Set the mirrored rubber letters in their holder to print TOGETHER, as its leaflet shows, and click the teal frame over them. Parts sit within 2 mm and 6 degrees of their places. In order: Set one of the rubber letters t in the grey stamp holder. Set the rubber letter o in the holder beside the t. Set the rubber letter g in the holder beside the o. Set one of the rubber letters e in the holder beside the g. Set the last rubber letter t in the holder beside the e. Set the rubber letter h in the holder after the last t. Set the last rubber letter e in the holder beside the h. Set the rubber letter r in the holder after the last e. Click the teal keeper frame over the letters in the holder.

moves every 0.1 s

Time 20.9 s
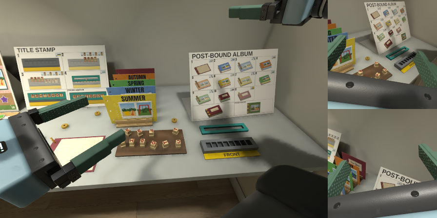C540 R549501352446507584578466553110e629553293 L472540293565507576575510435110e423609231

hold
R500497500 L500497500e494496499
R500490499e501490499 L500490500e486486497
R501481498e502481497 L500482499e482476495
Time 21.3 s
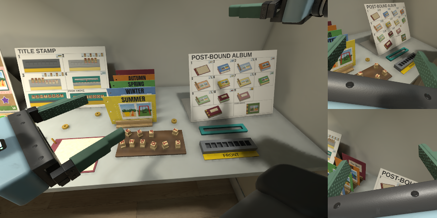C540 R548500353446507584578466553110e629554293 L472540294565507576575510435110e419609231

R501474498501500500500e504472495 L500475499501500500500e483470496
R500473499e506468493 L500473499e485469498
R500476500e505470494 L500476500e488471498
R500479500e503475495 L500479500e492474496
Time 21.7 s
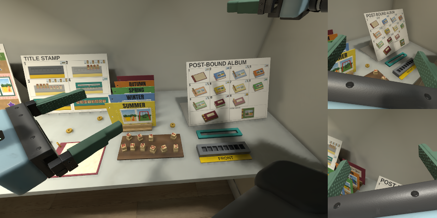C540 R548498354446506584578466553110e630549293 L471538296565506576575511435110e412605232

R500480500e502477496 L500480500e493476494
R500482501e501479497 L499482500e493476492
R499488502499500500500e498487501 L499488501e494480487
R498496503e496497503 L499496501499500500500e496488487
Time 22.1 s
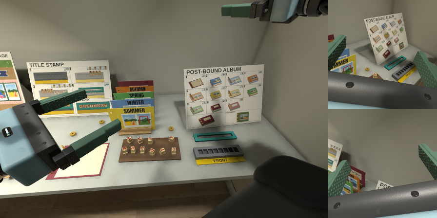C540 R546500358446506584578466553110e629550295 L470540299565506576575511435110e407604231

R499501502e498502502 Le497496493
L500501501
hold
hold
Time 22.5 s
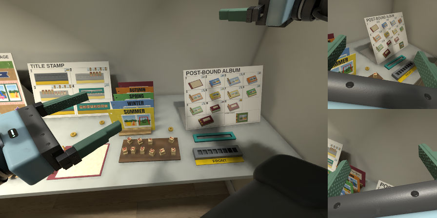C540 R545502359446507584578466553110e628552296 L469542299565507576575510435110e406605230

hold
R500500500 B499503500
B498508499
B496514498
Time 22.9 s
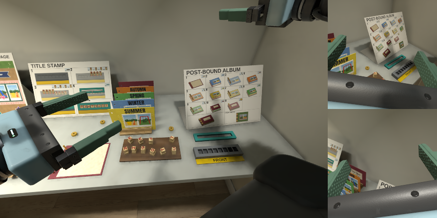C540 R545503359446507584578466553110e628552296 L469542299565507576575510435110e407605230

B494520497
B493526497
B492530496
B491533496
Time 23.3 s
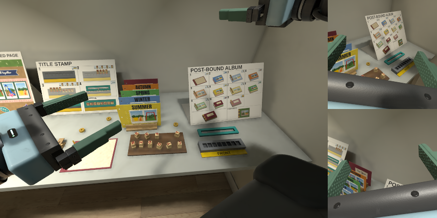C540 R545502358446507584578466553110e629552297 L469542299565507576575510435110e408605231

B491534495
L500500499 B491535495
B491535495
B491534496
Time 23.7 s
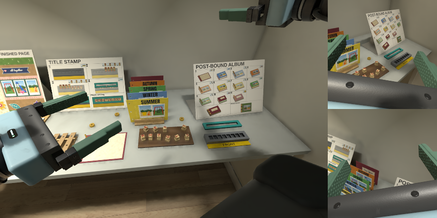C540 R545502358446507584578466553110e629552298 L469542299565507576575510435110e408605231

B491531496
B493527496
B494522497
B495516498
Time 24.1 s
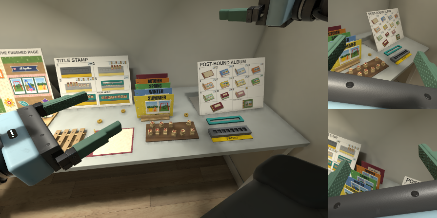C540 R545502358446507584578466553110e628552296 L469542299565507576575510435110e407605230

B497510499
hold
hold
hold
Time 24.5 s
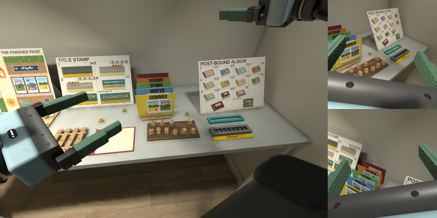C540 R545502358446507584578466553110e628552296 L469542299565507576575510435110e406605230

hold
hold
hold
hold
hold
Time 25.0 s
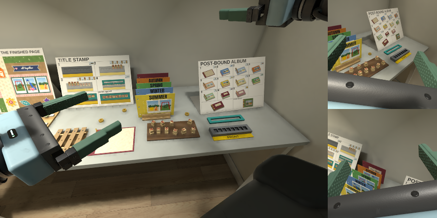C540 R545502358446507584578466553110e628552296 L469542299565507576575510435110e406605230

hold
R500501501499500500500
R499504502498500501500
R498507504497500502500
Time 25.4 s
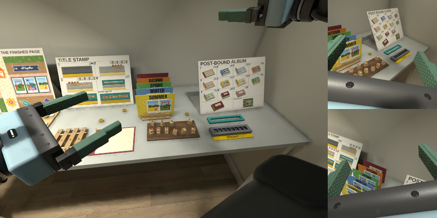C540 R545503359446508584578468554110e628552296 L469542299565507576575510435110e406605230

R497510506495501502500e497502504
R497513507494501503500
R496515508493501504500
R494519510491501504500e498503503
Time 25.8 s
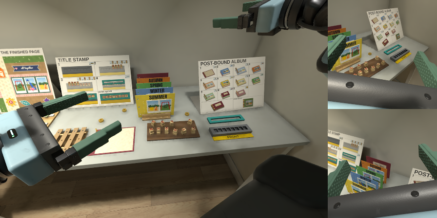C540 R543509362446514583580477555110e627554298 L469542299565507576575510435110e406605230

R493521510490502504500e496502505
R491525511488502505500
R490528511487502505500
R489530511487502505500e493505507
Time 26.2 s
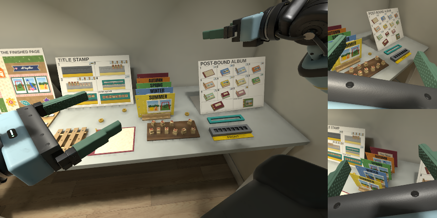C540 R539521367447525581583493556110e624556301 L469542299565507576575510435110e406605230

R488532511486503505500e492504508
R486534510485504505500e490504510
R484537508485504504500e488504511
R483538507485505504500e488504511
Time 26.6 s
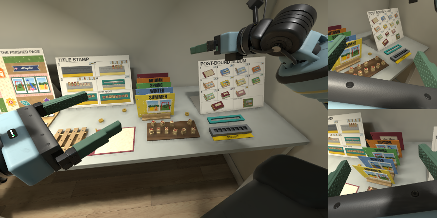C540 R533536371450539577586510551110e620558304 L469542299565507576575510435110e406605230

R482540506484505504500e488503511
R482540504484506503500e488502511
R481541502485506502500e485502512
R481542501485507501500e486500512
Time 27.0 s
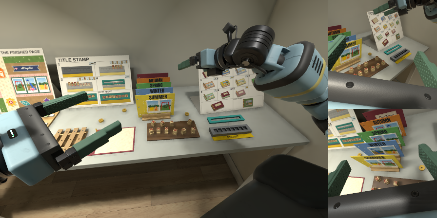C540 R524554373454555570589524539110e615560309 L469542299565507576575510435110e406605230

R482542499486508500500e485500512
R484540498487508499500e484500512
R485540497487509498500e485498512
R487540496488510497500e484496512
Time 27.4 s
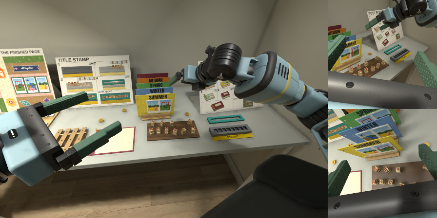C540 R518569372463567564593528524110e608559315 L469542299565507576575510435110e406605230

R489538495490510496500e485496511
R492536495492510496500e485495510
R495534495493511495500e485494510
R498532496494512494500e485492510
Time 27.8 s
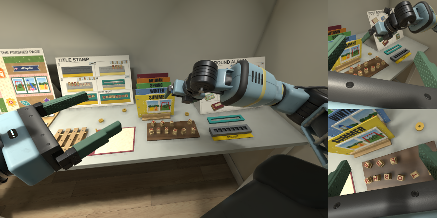C540 R514587370480578559597523503110e601557319 L469542299565507576575510435110e406605230

R500530496496511494500e485492509
R503526497498511494500e486491508
R507524499499511494500e487490507
R509521500500511493500e486489507
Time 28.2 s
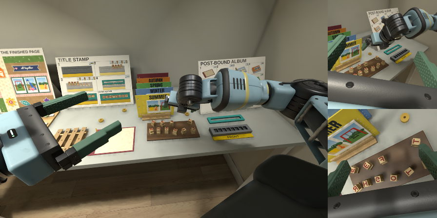C540 R517598369498581559598514485110e595553323 L469542299565507576575510435110e406605230

R511518501501511493500e487490506
R512515501503511494500e489490505
R513513502504510494500e488489505
R514510504504509494500e490490504
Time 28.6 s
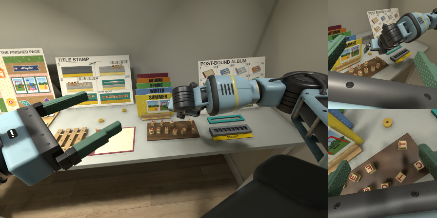C540 R521604369513578562596506472110e590549325 L469542299565507576575510435110e406605230

R514507505504509495500e492491503
R514505504505508495500e491491503
R514504504505507495500e493492502
R513502505505506496500e493492502
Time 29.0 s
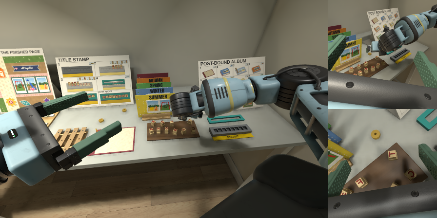C540 R528607372526572565592501461110e587545326 L469542299565507576575510435110e407605230

R511501504505506497500e493492502
R510502503504505497500e496495501
R508499504503504498500e496495501
R507501502502503498500e496496501
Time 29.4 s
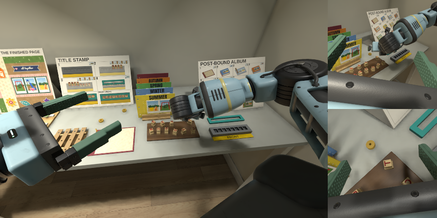C540 R533607374535566567588500453110e585542327 L469542299565507576575510435110e406604230

R505500501502502498500e497498501
hold
R501501500
hold
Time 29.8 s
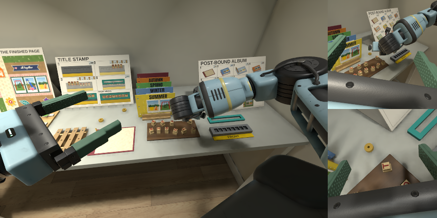C540 R534606374537564567588500452110e584541327 L469541299565507576575510435110e406604231

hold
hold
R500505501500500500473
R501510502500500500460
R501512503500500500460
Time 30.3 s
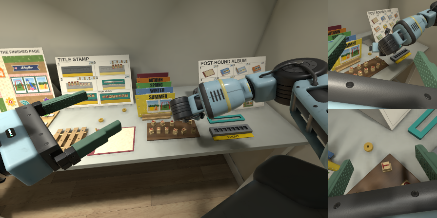C540 R534608374536564567588500452093e584542327 L469541299565507576575510435110e406604231

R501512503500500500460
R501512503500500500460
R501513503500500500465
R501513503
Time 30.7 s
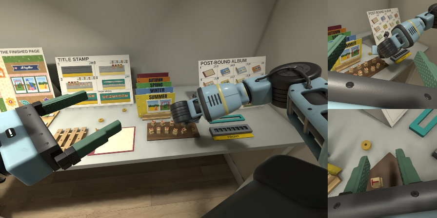C540 R534613375537564567588500452043e583545327 L469541299565507576575510435110e406604231

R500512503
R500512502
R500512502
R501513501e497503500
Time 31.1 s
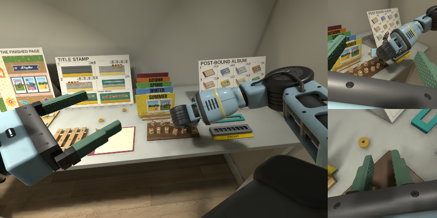C540 R534619377537564567588500452029e582547328 L469541299565507576575510435110e406604231

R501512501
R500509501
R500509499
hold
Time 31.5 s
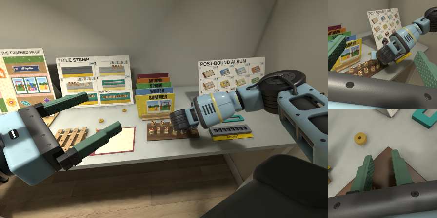C540 R534624377537564567588500452029e580550328 L469542299565507576575510435110e406605230

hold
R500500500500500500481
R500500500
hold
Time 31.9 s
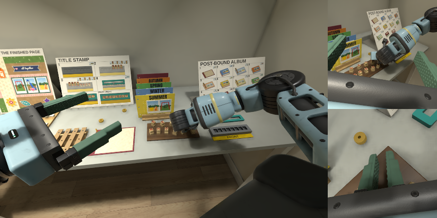C540 R534624377537564567588500452010e580550328 L469542299565507576575510435110e406605230

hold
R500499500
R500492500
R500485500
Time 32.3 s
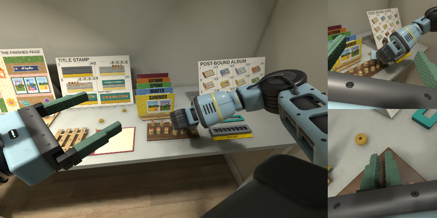C540 R534622377537564567588500452010e580550328 L469542299565507576575510435110e406605230

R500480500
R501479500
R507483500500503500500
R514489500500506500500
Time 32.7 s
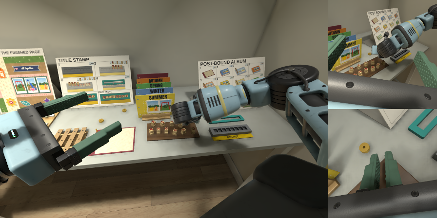C540 R535615377538564567587500451010e583546327 L469542299565507576575510435110e406605230

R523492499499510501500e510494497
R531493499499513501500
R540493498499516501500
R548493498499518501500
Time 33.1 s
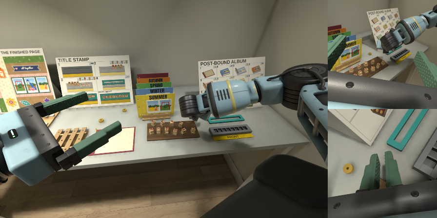C540 R551611376550566556574501433010e590544325 L469542299565507576575510435110e407605230

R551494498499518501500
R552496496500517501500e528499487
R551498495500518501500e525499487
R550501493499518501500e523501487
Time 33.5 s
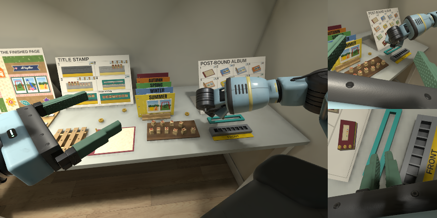C540 R573609375562567541554501416010e602544320 L469541299565507576575510435110e406605230

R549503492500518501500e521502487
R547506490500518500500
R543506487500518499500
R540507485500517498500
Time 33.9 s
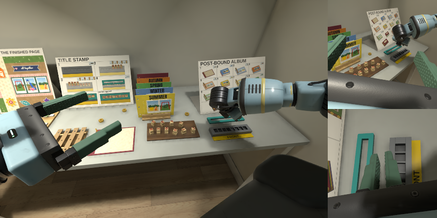C540 R591612371569568525533501406010e610545314 L469542299565507576575510435110e406605230

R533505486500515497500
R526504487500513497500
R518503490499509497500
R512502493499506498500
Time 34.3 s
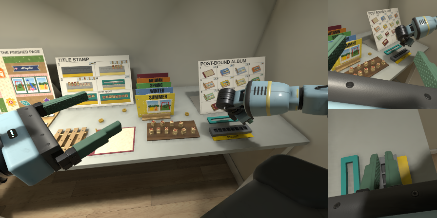C540 R603614365576565510513500401010e614547311 L469542299565507576575510435110e406605230

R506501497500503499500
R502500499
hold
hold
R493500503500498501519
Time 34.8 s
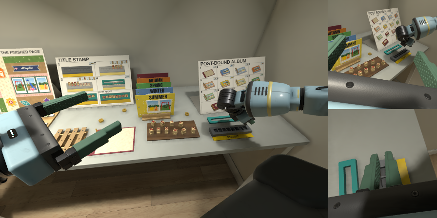C540 R604614364576564509512500401010e614547311 L469542299565507576575510435110e406605230

R486500506500494502500
R476500509500490504500
R468500512500487505500
R458499513500484504500e484494512
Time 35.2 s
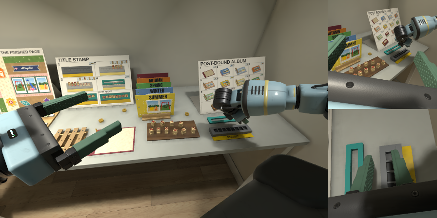C540 R597614367572567517522501402029e612547313 L469542299565507576575510435110e406605230

R451498512500482503500
R446497510500481501500
R444498506500481500500
R444499503501482499500
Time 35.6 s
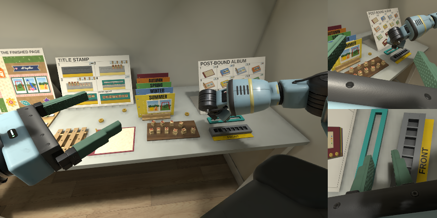C540 R575613372563569535547501412029e602545319 L469542299565507576575510435110e406605230

R444500501501483499500e468497516
R444501498501483498500
R443501497501483498500
R444503496501483498500
